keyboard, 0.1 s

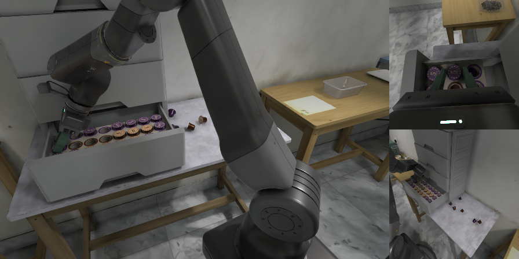R -393 401 516, -56 80 -22, -37 0 93, 42. Base. Camera 536, 0 57 82, 100 1 0

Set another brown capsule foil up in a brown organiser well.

> d10 r10 w4 e1
